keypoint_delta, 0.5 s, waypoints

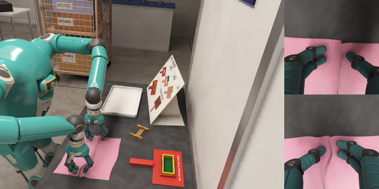R -210 756 668, 0 100 1, -99 0 10, 20, tips 0 -20 146, 12 17 146, -12 18 147. L -184 756 873, -1 100 0, 99 1 -11, 38, tips 0 37 145, 12 -18 146, -12 -17 146. Base. Camera 773, 3 50 87, 100 -6 0

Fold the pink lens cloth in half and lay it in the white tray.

R493503501480500502521500498t500509500i500493500m500492500 L493504501493500501506500499t500500500i500507501m500508501 B500500500
